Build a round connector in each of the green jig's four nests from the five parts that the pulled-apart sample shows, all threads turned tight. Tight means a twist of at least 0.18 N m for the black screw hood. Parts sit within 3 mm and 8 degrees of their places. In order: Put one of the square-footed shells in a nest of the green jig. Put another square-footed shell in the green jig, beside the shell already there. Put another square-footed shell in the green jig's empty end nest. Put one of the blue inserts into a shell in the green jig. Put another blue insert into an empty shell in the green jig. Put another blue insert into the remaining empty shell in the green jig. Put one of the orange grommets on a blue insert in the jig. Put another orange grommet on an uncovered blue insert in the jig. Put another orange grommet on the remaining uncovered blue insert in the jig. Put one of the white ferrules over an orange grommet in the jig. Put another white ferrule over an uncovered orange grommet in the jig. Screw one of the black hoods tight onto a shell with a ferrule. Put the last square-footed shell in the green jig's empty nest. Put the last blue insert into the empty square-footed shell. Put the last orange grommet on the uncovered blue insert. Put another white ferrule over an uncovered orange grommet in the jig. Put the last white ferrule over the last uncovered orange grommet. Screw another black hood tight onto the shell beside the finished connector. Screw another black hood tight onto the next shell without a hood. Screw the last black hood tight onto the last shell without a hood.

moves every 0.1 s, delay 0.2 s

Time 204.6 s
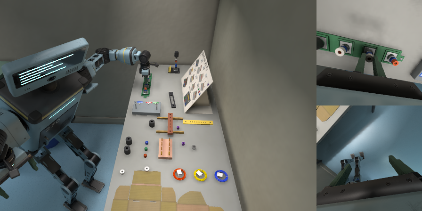C541 R374675354501600500453501412110e298631343 L476731591501600500495500400022e401681603

L500501500500500501512
hold
hold
L500499500
L500498500
L500492499
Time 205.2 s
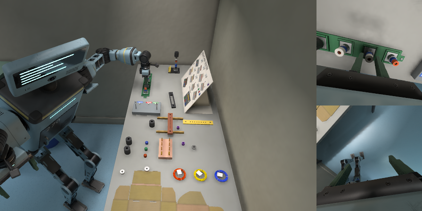C541 R374675354501600500453501412110e298631343 L476732591500600500495500400034e401681603

L500487494500500500503
L500487482
L500491468
L499495456500499500500e510499498
L499498449e516500496
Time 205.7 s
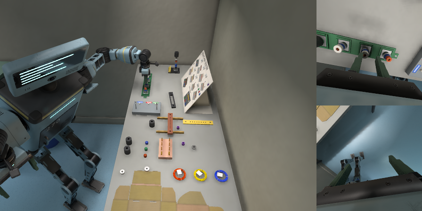C541 R374675354501600500453501412110e298631343 L477727586500600500495500400037e402680603

L499499446
L499500446
L498501446
L498500446499499500500
L498500446
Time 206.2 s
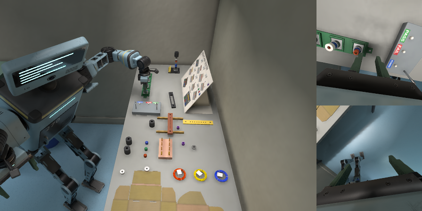C541 R374675354501600500453501412110e298630343 L476726558500600501496501400037e411677601

L498500446
L497500446
L496500446
L496500446
Re500501500 L496500447499499500500e538485469
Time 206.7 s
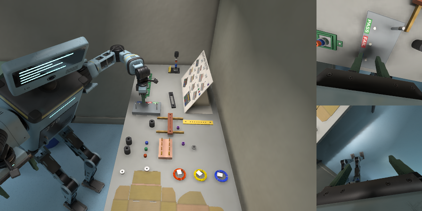C541 R374675354501600500453501412110e298630343 L475726528500600501497501400037e429671593

L495500447
L494499447
L493500447
L493500446
L493500447500499500500e528490451
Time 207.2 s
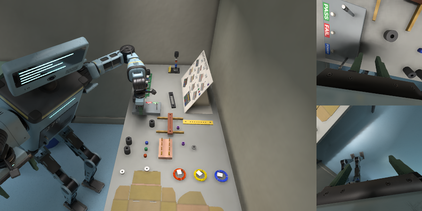C541 R374675354501600500453501412110e298631343 L472726496500600500498500400037e453662570

L491500447e524489450
L491500447e520490448
L491500447
L490500447
L489500447499499500500
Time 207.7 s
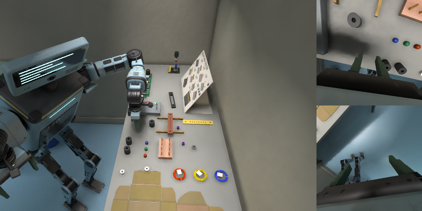C541 R374675354501600500453501412110e298631343 L468726470500600501499501400037e464658548

L489500447e505497446
L489500448
L488500448
L487500448
L488500448e491502447
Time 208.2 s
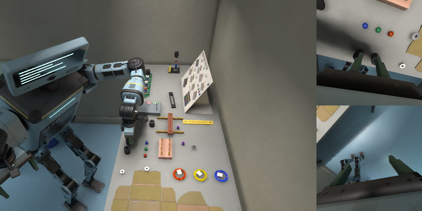C541 R374675354501600500453501412110e298631343 L461726438500600500499500400037e468657513

L488501449500499500500e488503450
L488504453e486506454
L489508458e485508459
L492513466e486509467
L494520475
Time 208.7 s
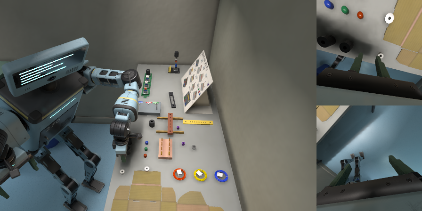C541 R374675354501600500453501412110e298631343 L454727412499600501501501400037e461660487

L497523485
L498526493
L500522498
L500517500
L501509500
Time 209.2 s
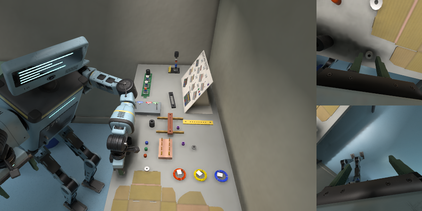C541 R374675354501600500453501412110e298630342 L452738404499600501501501400037e457666479

L500503500
hold
hold
L500500500500500500482
hold
hold
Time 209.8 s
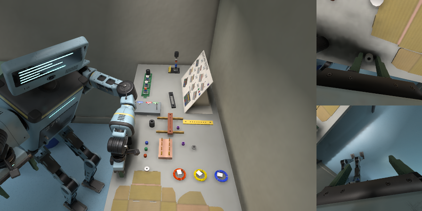C541 R374675354501600500453501412110e298630342 L452742404500600500500500400034e457669478

hold
L500494501500500500495
L500484501
L501476502499499499500e502482504
L501473504
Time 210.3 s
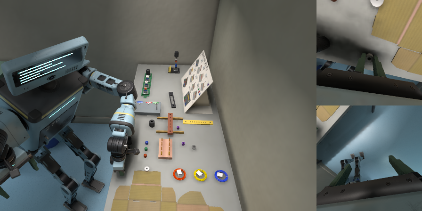C541 R374675354501600500453501412110e298630342 L452740404500600500500500400022e457669479

L502474509500499500500
L504477515
L507482522500498501500
L509487529
L510491537501498500500
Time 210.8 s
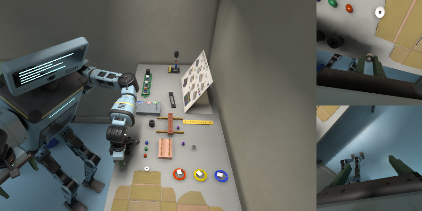C541 R374675354501600500453501412110e298631342 L454726411500600499503499400022e461659487

L512495543501498500500e513492542
L513499548500498500500e511493548
L513500550500498500500e509496549
L513501551501498501500e506498550
L513499551501498501500
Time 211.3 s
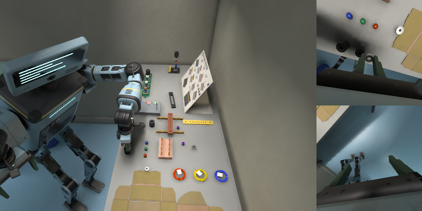C541 R374675354501600500453501412110e298630342 L460723431501600499506499400022e466656505

L512500551500498500500
L511500551500498500500
L511500551501497500500
L511500551501497500500e489501550
L510500552e485501551
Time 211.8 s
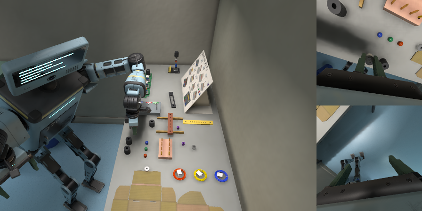C541 R374675354501600500453501412110e298631342 L466723459500600499510499401022e467657533

L509500552500498500500
L508500552500497500500
L507500551
L507500551501498500500
L506500552501497500500
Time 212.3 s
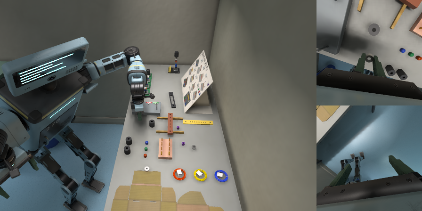C541 R374675354501600500453501412110e298631343 L472723490500600499515499401022e456661566

L505500552
L505500552501498500500
L504500552501498500500
L503500552500498500500
L503500552500497500500
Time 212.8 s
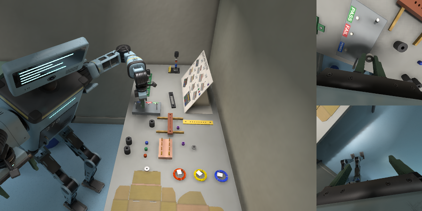C541 R374675354501600500453501412110e298631343 L475723519500600500519500402022e438668587

L503500552
L502500553501498500500e464514518
L501500552501497500500e466515515
L501500551e469514512
L501500549500498500500e473510509
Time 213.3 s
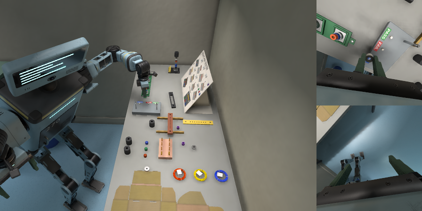C541 R374675354501600500453501412110e298631343 L476723545500600500523500403022e422674597

L501501544500498500500e476510507
L501502537501498500500
L500504527
L500506517
L500505509
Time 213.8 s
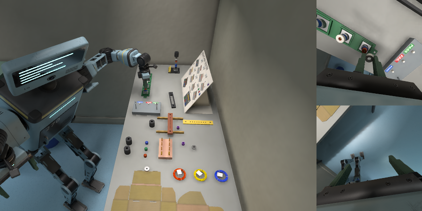C541 R374675354501600500453501412110e298630343 L476724568500600499526500403022e408680601

L500503503
hold
hold
hold
L500505499
L501509498
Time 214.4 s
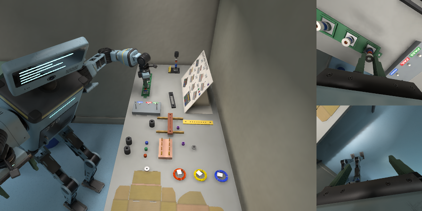C541 R374675354501600500453501412110e298631342 L476726572500600500526500403022e406680602

L501508499500507500500
L500505500500515500500
L499503500500519500500
L500502500500519500500e499503500
L500502500500519500500
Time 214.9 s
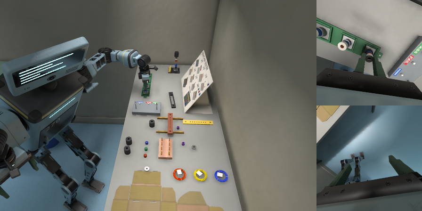C541 R374675354501600500453501412110e298631343 L476729571500600500508500400022e405679602

L500502500500519500500
L500502500500519500500
L500501499500518500500
L500501500500511500500
hold
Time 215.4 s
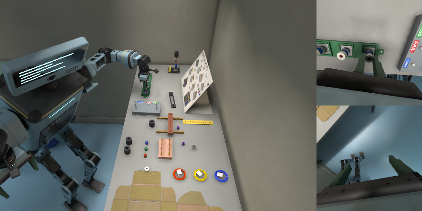C541 R374675354501600500453501412110e298630343 L476730571500600500473500404022e405679602

hold
L500500500500500500500
hold
L500503500
L500509500
L500510500
L500507500
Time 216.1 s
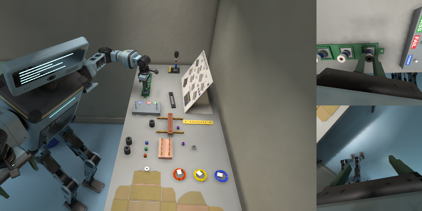C541 R374675354501600500453501412110e298630343 L476731571500600500470500405022e405679602

hold
hold
L500504500e499504500
L500501500499500500512
hold
L500500500500500500500
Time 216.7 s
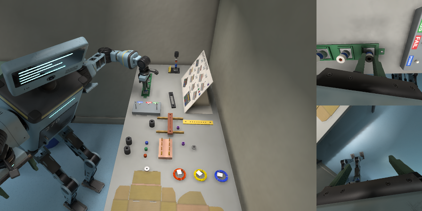C541 R374675354501600500453501412110e298631342 L476731571500600500470500405022e405680602

hold
L500498499
L500493498500497500500
L501487496500494500516
L503487485500492500500
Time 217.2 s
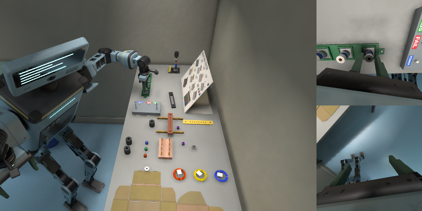C541 R374675354501600500453501412110e298631343 L476731571500600500470500405034e405680602

L504491473500489500500
L506495462500486500500
L507498455500484500500
L507499452499483500500
L507500452499482500500
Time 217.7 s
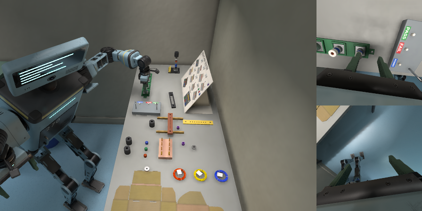C541 R374675354501600500453501412110e298631343 L478726558501600500490500400050e415676599

L508500452500482500500
L508500451500483500500
L507500451499483500500
Re499500500 L507500452499482500500e535485474
L508500453500482500500
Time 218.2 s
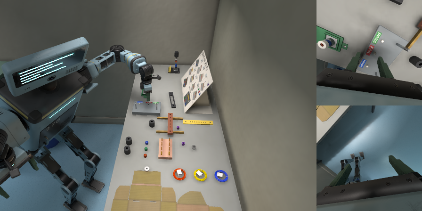C541 R374675354501600500453501412110e298631343 L482726534500600501520501402050e431671592

L509499452500482500500
L507501451499483500500
L507501453499483500500
L507502457499484500500
L506504461500485500500
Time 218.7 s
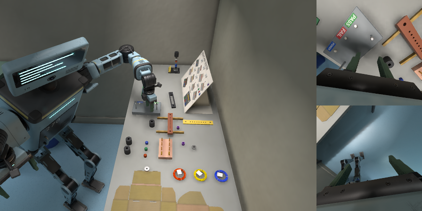C541 R374675354501600500453501412110e298631343 L486726508500600500550500414050e450663575

L505508469500488499500
L504512479500491499500e511499479
L502518489499495500500e506501489
L500522497
L500521500
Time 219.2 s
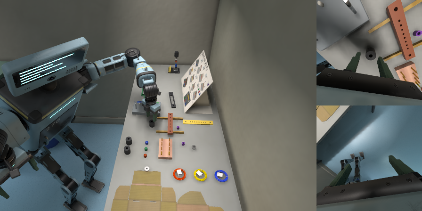C541 R374675354501600500453501412110e298631343 L489729489500600501570500429050e460661559

L500516500
L500508500
hold
hold
L500500500500500500481
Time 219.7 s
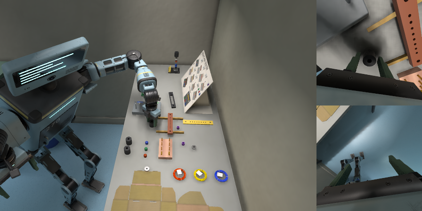C541 R374675354501600500453501412110e298630343 L489738488500600500571500430050e461664557

hold
hold
hold
L500498500
L500489500500499500496
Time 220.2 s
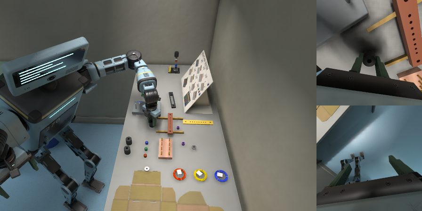C541 R374675354501600500453501412110e298630343 L489738488500600500571500430033e461664557

L500479501
L499473504500495500500
L498472508500491500500
L496474515500489500500
L493478522501489500500
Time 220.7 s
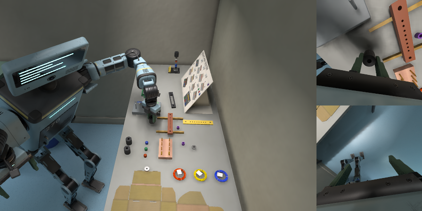C541 R374675354501600500453501412110e298630343 L489727490500600500576499435033e459661560

L492484529501488500500
L490489535500487500500e479500530
L489495541500485500500
L488498545500484501500
L488500548500483501500
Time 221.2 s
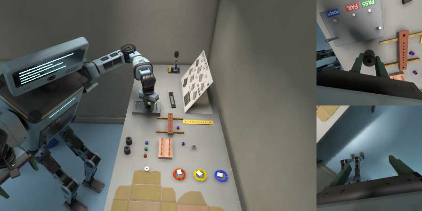C541 R374675354501600500453501412110e298630343 L485720504501600500588499453033e452660571

L489500550500483500500
L489500550501482500500
L490500551501482500500
L492500551500482500500
L494500551500483500500e463519518
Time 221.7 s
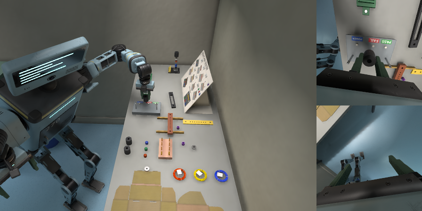C541 R374675354501600500453501412110e298630343 L478720533500600500599500487033e429670593

L495500552501483500500e466520514
L496500552501482500500e469515511
L497500551500482500500e469508510
L498500552500482500500
L501500552501483500500
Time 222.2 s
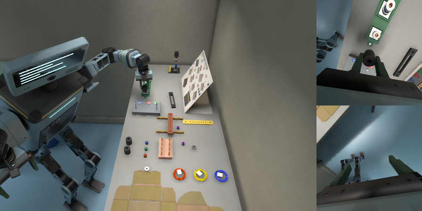C541 R374675354501600500453501412110e298631343 L475720559500600500598500517033e414678600

L502500552501483500500
L502500552500482500500
L503500552500482500500
L504501550501483500500
L504501547501484500500
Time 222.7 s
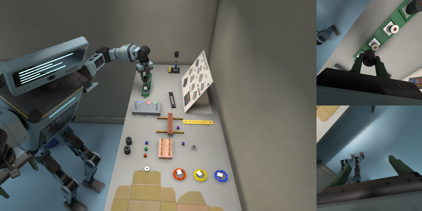C541 R374675354501600500453501412110e298630343 L475720587500600499587500549033e402680603

L504501540501486500500
L504502532501489500500
L503505521501493500500
L502506512500492499500
L501504505500475499500
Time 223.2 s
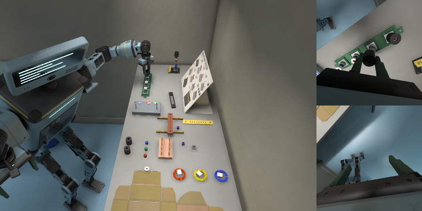C541 R374675354501600500453501412110e298630343 L477721609500600500572500569033e402678603

L500502502500458500500
L500500500500465500500e501501500
L500500499500481500500
L500500499500493500500
L500499500500498500500
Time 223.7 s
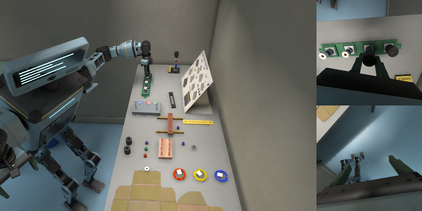C541 R374675354501600500453501412110e298631343 L477722611500600500531500595033e402678603

hold
L500500500
hold
L500504499
L500507498
L500507499
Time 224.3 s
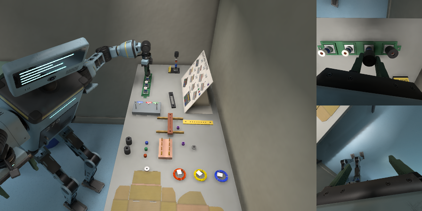C541 R374675354501600500453501412110e298631343 L477723611500600500527500596033e402678603

L500506500
L500508500
L499510500
L499511500
L500511500e499506499
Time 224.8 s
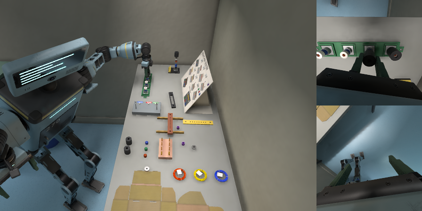C541 R374675354501600500453501412110e298631343 L477727611500600500527500596033e401678603

L500510500e500506499
L501510500500504500500e499500500
L500507500500523500500e501498501
L499503499500544500500e499498501
L500501499500554500500
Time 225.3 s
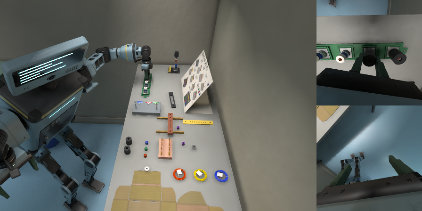C541 R374675354501600500453501412110e298630342 L477732611500600501533499594033e401680603

L500501499500556500500e500499500
L500501499500556501500
L500501499499556501500e501499500
L500501499499556501500
L499501499499556500500e498501500
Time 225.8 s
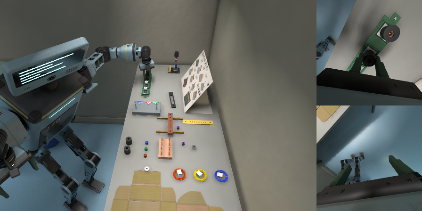C541 R374675354501600500453501412110e298630343 L477732611500600501597500523033e401678603

L499501499499556500500
L500501499499556501500
L500501499500556501500e501498500
L499501499500556501500
L499501499499556501500e501500500
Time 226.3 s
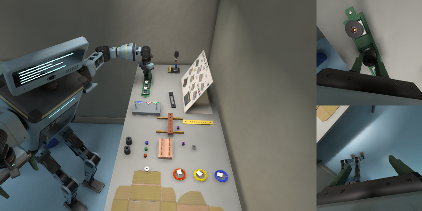C541 R374675354501600500453501412110e298630343 L477732611500600501570500428033e401677603

L499501499499556501500
L500501499499556501500e501502499
L500501499500556501500
L500501499500556501500
L500501499500556501500e501499500
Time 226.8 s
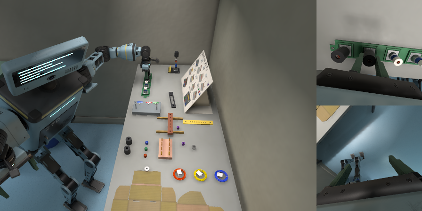C541 R374675354501600500453501412110e298630343 L477732611501600500474500404033e400678603

L500501499500556501500
L500501499500556501500
L500501499500556501500e502499500
L500501499500556500500
L500501499500556500500
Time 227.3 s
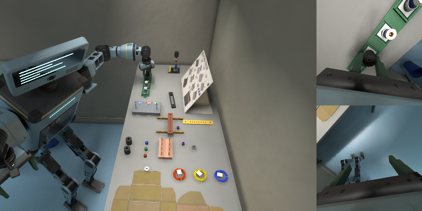C541 R374675354501600500453501412110e298631343 L477732611500600500401500484033e401676603

L500501499500556500500e501499499
L500501499500556501500
L500501499500555500500e500500500
L500501499500551500500
L500501499500545500500
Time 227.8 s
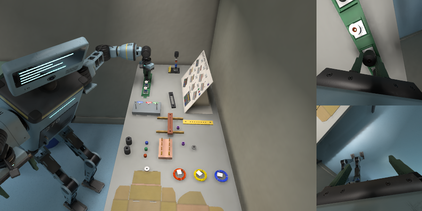C541 R374675354501600500453501412110e298630343 L477732611499600500429500570033e401675603

Re500499500 L500502499500527500500e499502500
L500502499500510500500
hold
hold
L500502499499476499510
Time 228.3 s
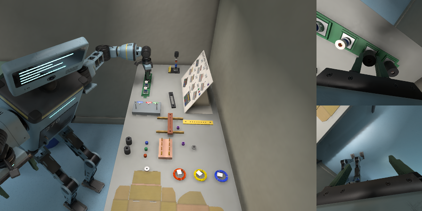C541 R374675354501600500453501412110e298630343 L477732611499600501474499597033e401676603

L500501499499453499500
L500501499500445500500e500501500
L500500500500444500500
L501499500500444499500e499504499
L500499500500444500500
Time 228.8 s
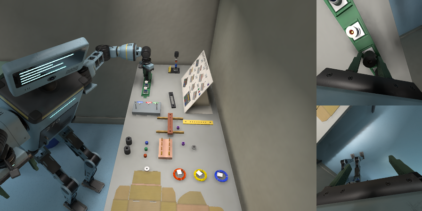C541 R374675354501600500453501412110e298631343 L477733611499600500421500562043e401675603

L500500500500445500500
L500501501500445500500e501501500
L500500500500445500500
L500500500500444500500e501502500
L500499500500444500500
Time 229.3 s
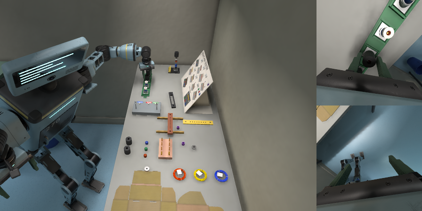C541 R374675354501600500453501412110e298631343 L477733611500600500411500454043e401676603

L500500500500445500500e499504499
L500500500500445500500
L500500500500444499500
L500501500500444500500e500501500
L500500500500445500500
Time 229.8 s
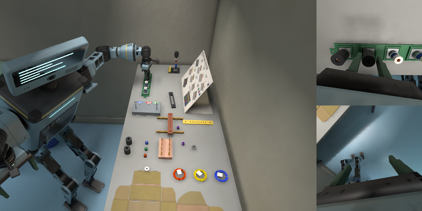C541 R374675354501600500453501412110e298630343 L477733611500600500495500400043e401677603

L500500500500445500500e500505499
L500499500500445499500
L500500500500444499500
L499501500500444500500e499502500
L500500500499444500500
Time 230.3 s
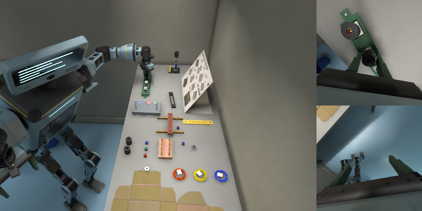C541 R374675354501600500453501412110e298630342 L477733611500600500583500445043e401678603

L500500500499444500500
L501500500500445500500e501501500
L501500500500448500500
L500499500500467500500
L500499500500491500488
